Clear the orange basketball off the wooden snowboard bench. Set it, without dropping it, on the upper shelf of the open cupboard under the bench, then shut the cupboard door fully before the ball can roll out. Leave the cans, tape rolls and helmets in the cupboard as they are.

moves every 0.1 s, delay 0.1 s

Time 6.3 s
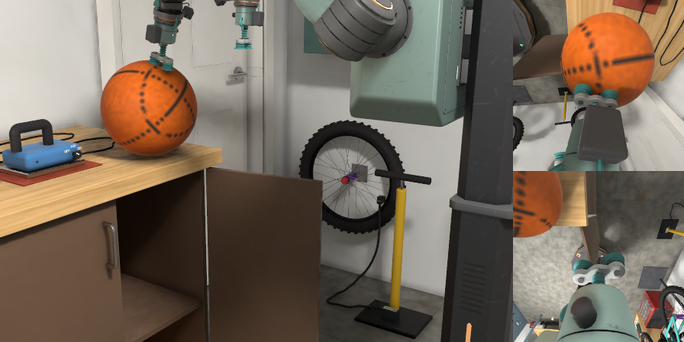C516 R491531664493600497535505593040e565455661 L443538628480596517427473563000e493453558

L502481499
L501479499
L500481499
L500485500
L501491500
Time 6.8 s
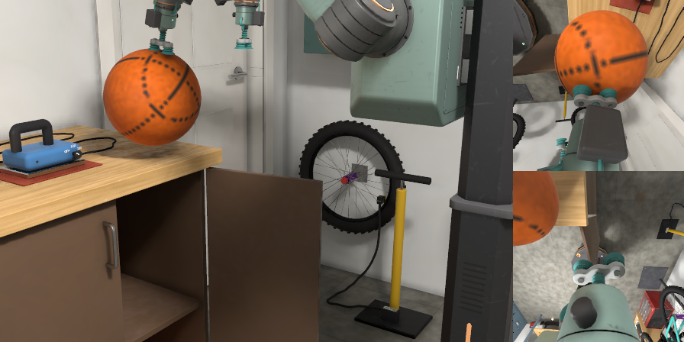C516 R491531664493600497535505593040e565455661 L443529628480596517427473563000e495450556

hold
L501498499499500498500
hold
hold
hold
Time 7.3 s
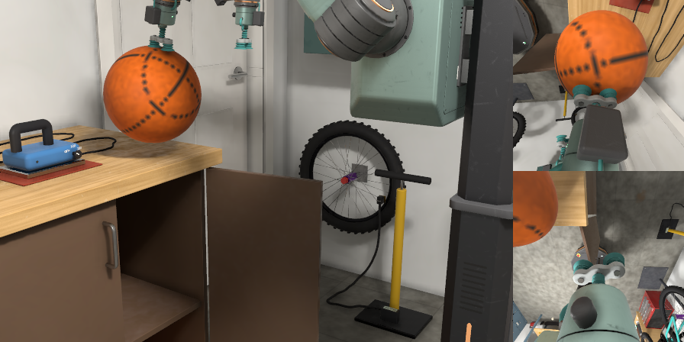C516 R491531664493600497535505593040e565455661 L443529628480596517427474563000e495450556

hold
L502498499
hold
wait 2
R507507497501499503500 L508498493499502499500
R514516494502497507500 L515498486499503499500
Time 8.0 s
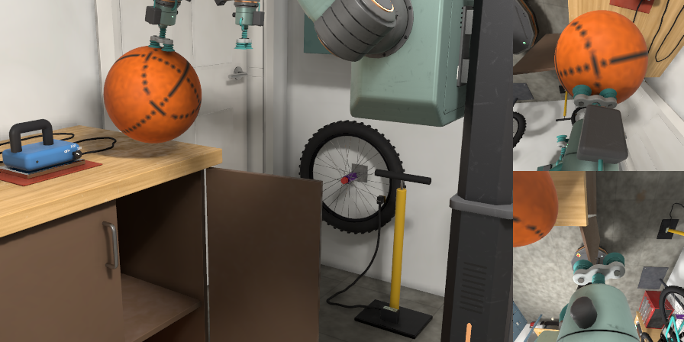C516 R492532663491600497535505594040e567455662 L444529627480596518428473564000e496448555

R522524491503496511500 L524497480499504499500
R528530488504495514500 L531497475500505500500
R531534486504494516500 L536498470500505500500
R531537485504493516500 L539498465500506499500
R530538484504493516500 L541500464500507499500
